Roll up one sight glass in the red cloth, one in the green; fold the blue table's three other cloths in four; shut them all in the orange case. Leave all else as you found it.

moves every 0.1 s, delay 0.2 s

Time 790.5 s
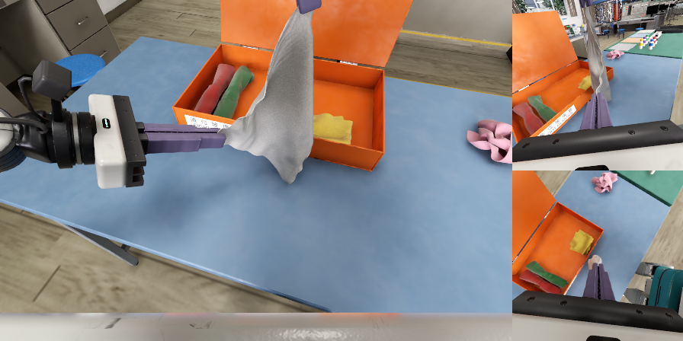C555 R516528331530595503511500401002e549472276 L486572319582543539543501410002e372511259 E500555

R491507502499499508500 L476493503495507510500e496509494
R491507502499500508500 L477491504496506511500e499500498
R491507503499500508500 L476491505497505512500e501496501
R491507503499500508500 L477490505497506512500e503493505
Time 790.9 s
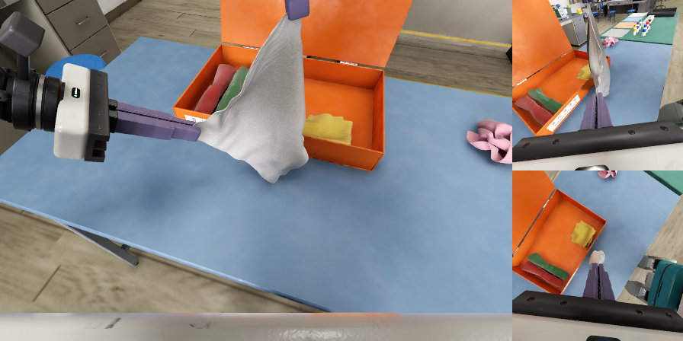C555 R512531332518598502512500401002e553473278 L473569321576559527533500406002e367518253 E500555

R491507502499500508500 L477490505496506511500
R490508503499500509500 L477490506496505511500
R490508503499500509500 L477490506497505512500
R491508503499500508500 L477489506497505512500
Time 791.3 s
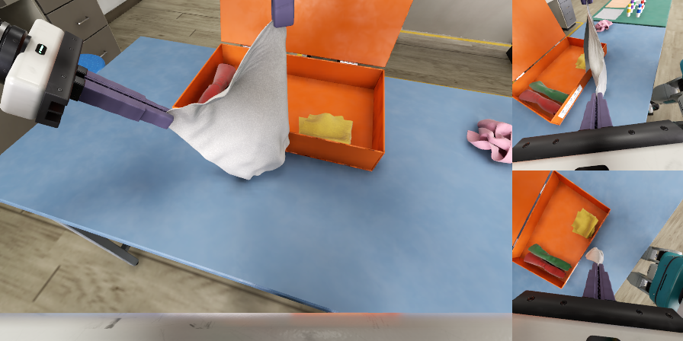C555 R508534333508600501512500401002e556474280 L464565323568571519526501403002e369516254 E500555

R491508502499500508500 L478489505497505512500
R490509502499500509500 L479489506498504512500
R489509503499501509500 L480489506498504513500
R489510503499501509500 L481489506498503513500
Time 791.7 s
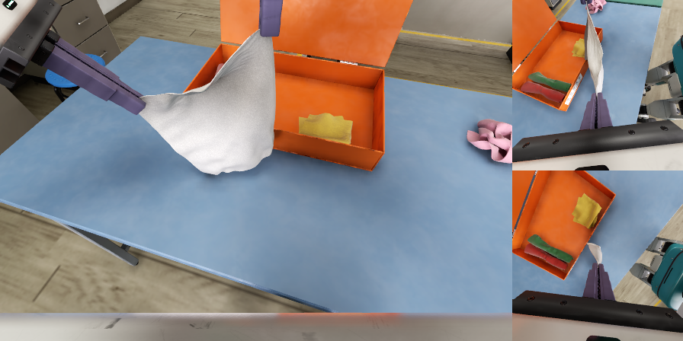C555 R504537334495600499512500401002e561476282 L454560326556582511519500402002e372510259 E500555

R489511503499501509500 L482489507498503513500e514479510
R489511503499501509500 L482488506498503513500
R489511503499502509500 L482488506498503513500
R490510502499501508500 L483490506499503512500
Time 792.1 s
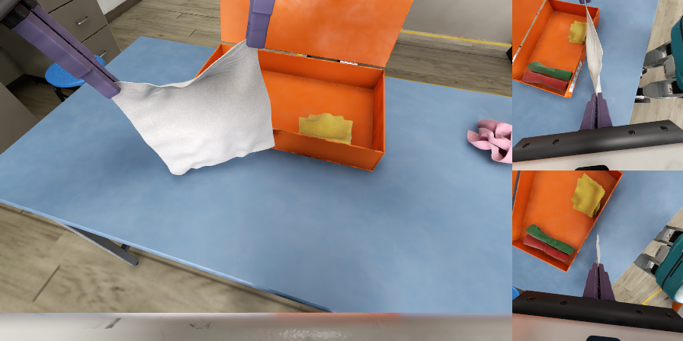C555 R499542335480598497511500401002e567480285 L445555329537593505513500401002e379500264 E500555

R492508502500501507500 L486492505499502510500
R494505501500501505500 L490494503499501507500
R496503501500501503500 L494496502499501505500
R498502501500500502500 L497498501
